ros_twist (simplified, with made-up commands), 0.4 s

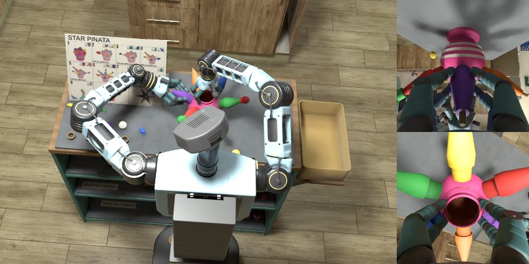R 487 13 1032, 1 0 -100, -41 91 0, 54, tips 19 -35 131, 19 35 131, -19 34 131, -19 -36 131. L 495 106 1007, -8 -89 -46, 100 -9 0, 24, tips 19 20 130, 19 -20 131, -19 -21 130, -19 21 130. Base. Camera -635 45 2566, 53 -1 -85, 5 -100 4

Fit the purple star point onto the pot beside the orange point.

right_twist: {linear: {x: 0.000, y: 0.000, z: 0.000}, angular: {x: 0.00, y: 0.00, z: 0.00}}
right_gripper: {position: 0.039}
right_thumb: {thumb_x: 0.000, thumb_y: 0.000, thumb_z: 0.000}
right_index: {index_x: 0.000, index_y: 0.000, index_z: 0.000}
right_middle: {middle_x: 0.000, middle_y: 0.000, middle_z: 0.000}
right_ring: {ring_x: 0.000, ring_y: 0.000, ring_z: 0.000}
left_twist: {linear: {x: 0.002, y: 0.018, z: 0.009}, angular: {x: 0.00, y: 0.00, z: 0.00}}
left_gripper: {position: 0.037}
left_thumb: {thumb_x: 0.002, thumb_y: 0.050, thumb_z: 0.010}
left_index: {index_x: 0.000, index_y: -0.070, index_z: 0.018}
left_middle: {middle_x: 0.000, middle_y: -0.070, middle_z: 0.020}
left_ring: {ring_x: 0.000, ring_y: 0.071, ring_z: 0.020}
cmd_vel: {linear: {x: 0.000, y: 0.000}, angular: {z: 0.000}}
